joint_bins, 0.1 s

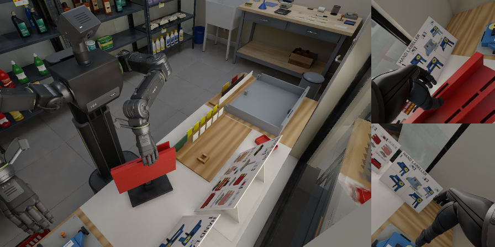R joints -20 127 19 76 125 -57 0, 551 -462 403, 0 0 -100, 100 0 0, 81, tips 13 -10 103, 18 89 104, 3 90 105, -11 90 102, -24 88 86. L joints 109 -1 -100 68 91 -66 44, 561 -131 276, -13 6 -99, -88 46 14, 32, tips 13 -17 105, 18 -62 105, 4 -61 105, -10 -62 102, -23 -64 92. Torso joints 762. Base. Camera 970 -412 937, -43 56 -70, 78 62 2

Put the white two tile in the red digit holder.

128 128 128 128 128 128 128 255 128 128 128 128 128 128 128 128 128 128 128 128 128 128 128 128 128 129 127 128 127 127 100 128 128 128 128 128 128 128 128 128 128 128 128 128 128 128 128 128 128 128
